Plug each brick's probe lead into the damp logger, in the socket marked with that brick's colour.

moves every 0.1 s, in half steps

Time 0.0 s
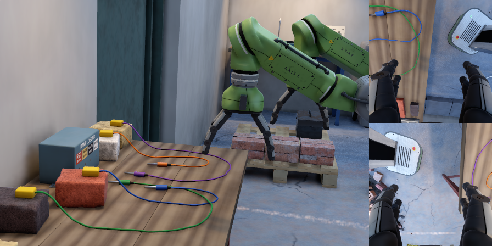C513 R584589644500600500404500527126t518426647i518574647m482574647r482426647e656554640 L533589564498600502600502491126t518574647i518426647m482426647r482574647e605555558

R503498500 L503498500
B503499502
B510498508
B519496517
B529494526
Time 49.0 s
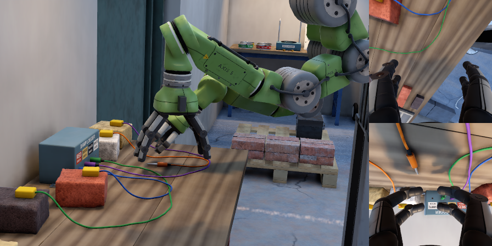C513 R481612649432573500500500400024t518480630i518520630m482520631r482480631e592580677 L495589552498600502595502531126t518574647i518426647m482426647r482574647e564555576

R568502554500492497500
R550502541500496497500
R526502522500498497500
R510500507
hold
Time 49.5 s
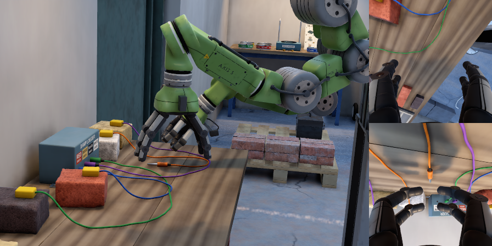C513 R490613656433574497503499400024t518480630i518520630m482520631r482480631e604579681 L496589552498600501595502531126t518574647i518426647m482426647r482574647e564555576

hold
R493518501
R484536501
R483540500500502500500
R486536500
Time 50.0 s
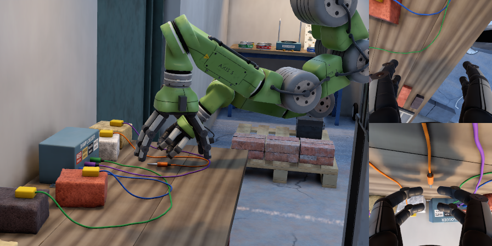C513 R486620656433575498503500400024t518480630i518520630m482520631r482480631e602580680 L496589552498600501595502531126t518574647i518426647m482426647r482574647e564555576

R492534500
R494530500
R500526500
R503522500
R503514500
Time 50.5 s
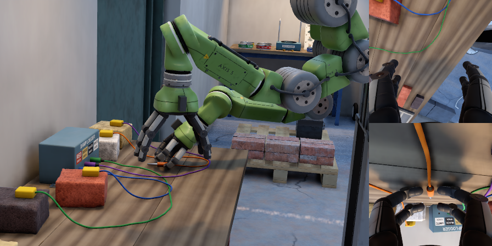C513 R485627656433575498502500400024t518480630i518520630m482520631r482480631e600581680 L496589552498600501595502531126t518574647i518426647m482426647r482574647e564555576

hold
hold
Rt500506501i500496501m500495500r500505500
hold
Rt500505500i500495500m500495500r500505500
Rt500503500i500495500m500495500r500505500
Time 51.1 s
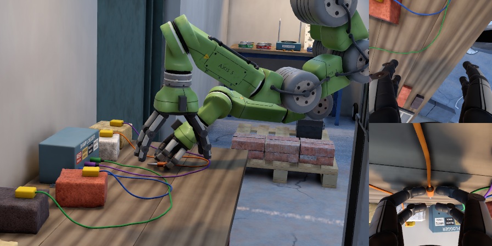C513 R485627655433575498503500400015t518485631i518516630m482516631r482485631e600581680 L496589552498600501595502531126t518574647i518426647m482426647r482574647e564555576

Ri500495500m500495500r500505500
Rt500502500i500495500m500495500r500505500
Rt500498500i500501500m500495500r500505500
Ri500501500m500495500r500505500
Rm500495500r500505500
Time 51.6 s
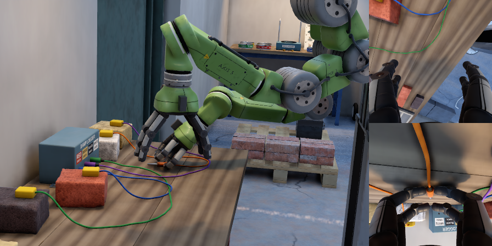C513 R485627655433575498503500400012t518485630i518514630m482509631r482492631e600581680 L496589552498600501595502531126t518574647i518426647m482426647r482574647e564555576

Rt500502499i500497499m500497498r500503498
Rt500507497i500490495m500491494r500509494
Rt500512494i500483491m500485489r500515489
R503490503500502500500
R503472500500504500500t500508496i500487493m500488492r500512492
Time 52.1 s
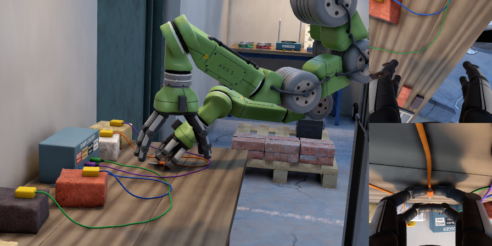C513 R485626656434575499502500400009t518487630i518512630m482505629r482495629e600581680 L496589552498600501595502531126t518574647i518426647m482426647r482574647e564555576

R497452497500508500500t500507496i500488493m500491494r500510493
R492442494501510499500t500504498i500492496m500495497r500506497
R476446487500510497500r500506496
R454462475500512497500
R434478466500514497500
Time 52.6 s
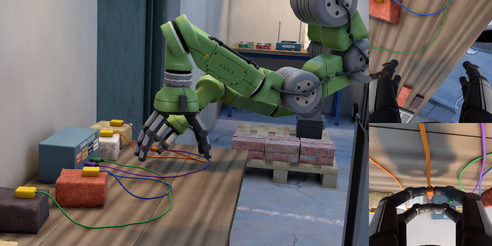C513 R478614652435576505492500400009t518487630i518512630m482506629r482495629e592580677 L496589552498600501595502531126t518574647i518426647m482426647r482574647e564555576

R422488458500514497500
R418500460499512499500t500506497i500491495m500492496r500508495
R419510464499510499500t500507495i500489493m500490494r500510493
R430518476t500508495i500487492m500489493r500511492
R451526492500502500500t500509495i500485491m500487492r500513491
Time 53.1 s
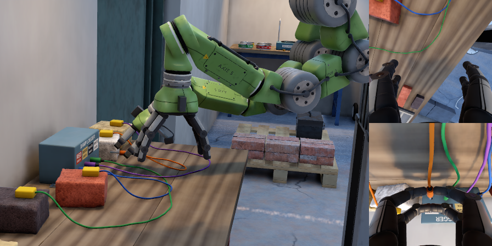C513 R457617643437577511483500401009t518487630i518512630m482506629r482495629e568576667 L495589552498600501595502531126t518574647i518426647m482426647r482574647e564555576

R474526502t500510494i500483490m500486491r500515490
R493514504t500511493i500483489m500485490r500515489
Rt500509494i500485491m500487492r500513491
Rt500506497i500490495m500492496r500508495
Rt500504498i500493496m500495497r500506497
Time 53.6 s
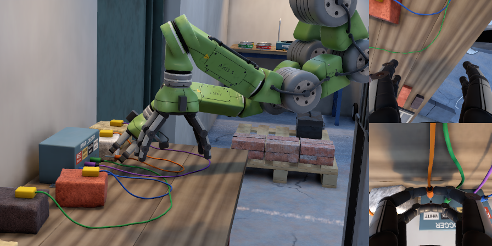C513 R455619643437577511483500401009t518487630i518512630m482506629r482495629e565576666 L496589552498600501595502531126t518574647i518426647m482426647r482574647e564555576

R494498503t500506496i500489494m500492495r500509494
R480498505t500507496i500489493m500491494r500510494
R472496505500498500500t500509496i500487493m500489494r500512493
R473496506
R476496506
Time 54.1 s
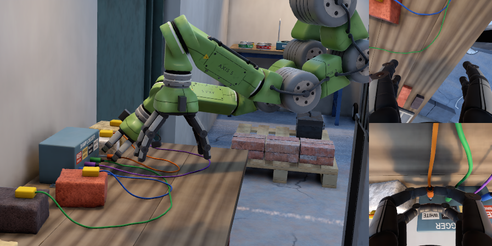C513 R449619644437577510484500401008t518488630i518512630m482506629r482495629e561574665 L495589552498600501595502531126t518574647i518426647m482426647r482574647e564555576

R479498507
R480498505
R479496504
R484498504
Rt501510494i500483490m500486491r500514491
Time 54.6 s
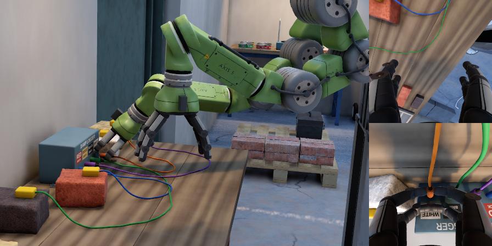C513 R444619645437577510484500401008t518488630i518512630m482506629r482495629e556572664 L496589552498600501595502531126t518574647i518426647m482426647r482574647e564555576

Rt501512492i500481488m500484489r500516488
R497496503t500514491i500479486m500481487r500519486
Rt500515490i500476484m500479485r500521484
Rt500508495i500487493m500489493r500511493
R497498503t501500500i500499500m500499500r500501500
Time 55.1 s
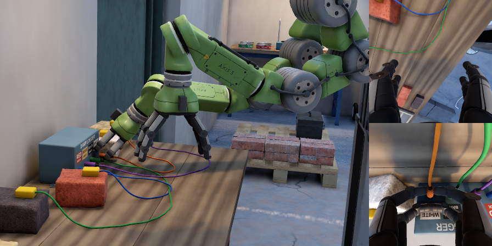C513 R444619645437577510484500401008t519488630i518512630m482505629r482495629e556572664 L496589552498600501595502531126t518574647i518426647m482426647r482574647e564555576

Rt500499500i500501500m500501500r500499500
Rt500498500i500502500m500502500r500499500
Rt500498500i500502500m500502499r500498499
Rt500497500i500502500m500502500r500497500
R506498500500500506500t500497500i500503500m500502500r500496500
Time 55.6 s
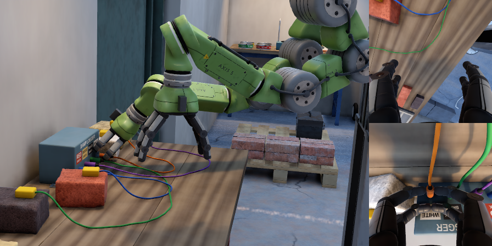C513 R443619645437577510484500401014t519484630i518515630m482509629r482493629e555572664 L495589552498600501595502531126t518574647i518426647m482426647r482574647e564555576

R516498499501500513500t500499500i500503500
R526498498502502517500t500501500
R530498497504502518500m500501500
R523498498502500517500t499501500i500499500m500504500r500496501
R511500500i500498500m500505501r500496501
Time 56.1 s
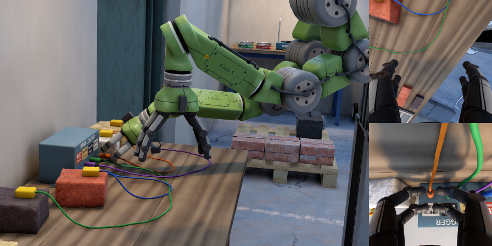C513 R448619644427567512483500401016t519485630i518517630m482512629r482488630e565577666 L496589552498600501595502531126t518574647i518426647m482426647r482574647e564555576

Rr500496501
hold
hold
hold
Rt500503500i500498500m500498500r500503500
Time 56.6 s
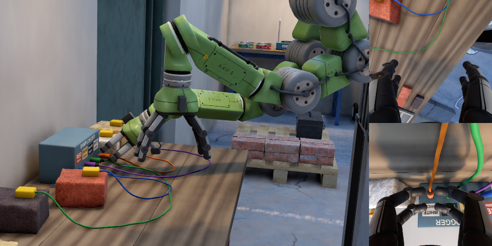C513 R448619644427567512483500401014t518485630i518515630m482515630r482485630e565577666 L495589552498600501595502531126t518574647i518426647m482426647r482574647e564555576

R506498500t500506500i500496500m500495500r500505500
Ri500496500
Rt500499500i500500501m500499500r500501500
Rt500504497i500492496m500493496r500508496
R499498501t500501500i500498500m500499500r500501500
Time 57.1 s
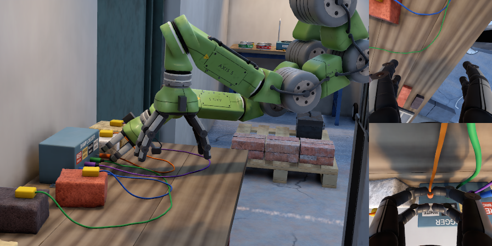C513 R448619644427567512483500401003t518491629i518509629m482508629r482492629e566577666 L496589552498600501595502531126t518574647i518426647m482426647r482574647e564555576

R490496504t500504498i500493497m500494497r500506497
R481494507t500505498i500492496m500492496r500508496
R473492506t500506497i500490495m500491495r500509495
R469492508m500491496r500508496
R464490509m500492496
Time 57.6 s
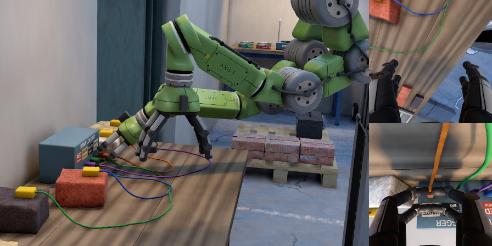C513 R445619645427568512483500401003t518491628i518510629m482506629r482494629e562576665 L496589552497600501595502531126t518574647i518426647m482426647r482574647e564555576

R462490509i500490496m500493496r500507496
R469490508t500505499i500491497m500494497r500506497
Rt500504500i500492498
Rt500506499i500490497m500492496r500508496
Ri500490496
R477486505t500505499i500490497m500493496
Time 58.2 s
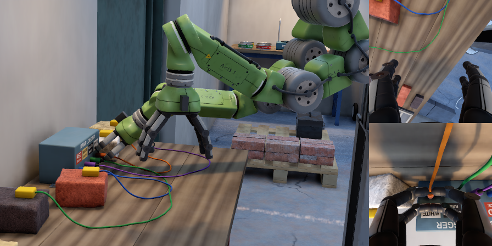C513 R443619645428568512484500401003t518491628i518510628m482506629r482494629e560575665 L496588552497600502595502531126t518574647i518426647m482426647r482574647e564555576

R497486503t500496506i500501506m500504505r500497505
R520480498t500474517i500526517m500525514r500476514
R541454494500502500500t500458517i500546517m500545516r500455516
R558430492t500460510i500543510m500546511r500453511
R577418488500500497500t500476502i500527502
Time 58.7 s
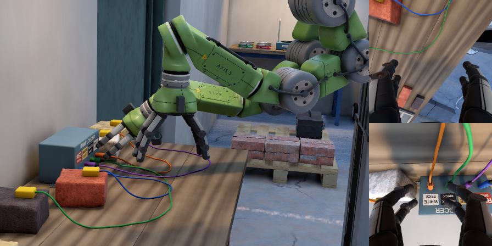C513 R450610644428568512483500401079t519453647i518548647m482545647r482455647e567576666 L495589552498600501595502531126t518574647i518426647m482426647r482574647e564555576

R589426487499500496500r500486500
R592434484499500496500t500496500i500504500
R588440485499500496500t500498500
R572452489
R554466493500502497500
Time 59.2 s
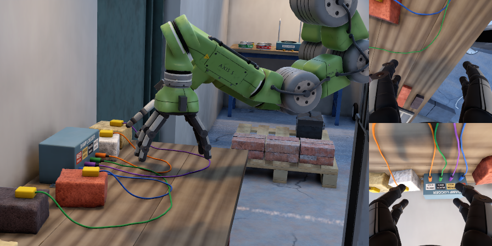C513 R473594640429570511484499401101t519442647i518558647m482558647r482442647e580576669 L496589552498600501595502531126t518574647i518426647m482426647r482574647e564555576

R531480495
R513492499500500497500
hold
hold
hold
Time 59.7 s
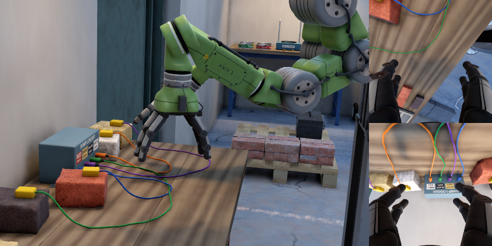C513 R476592640431571512483500401101t519442647i518558647m482558647r482442647e581576670 L496589552498600501595502531126t518574647i518426647m482426647r482574647e564555576

hold
hold
hold
hold
hold
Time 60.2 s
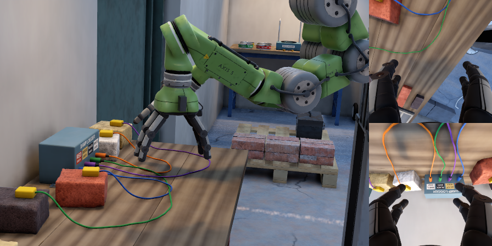C513 R476592640431571512483500401101t519442647i518558647m482558647r482442647e581576670 L496589552498600501595502531126t518574647i518426647m482426647r482574647e564555576

hold
hold
hold
hold
hold
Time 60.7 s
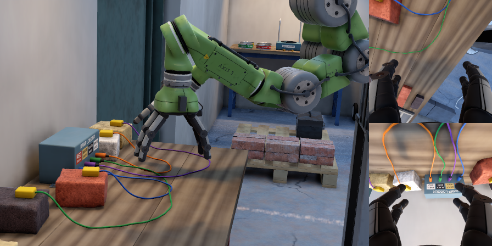C513 R476592640431571512483500401101t519442647i518558647m482558647r482442647e581576670 L496589552498600501595502531126t518574647i518426647m482426647r482574647e564555576

done
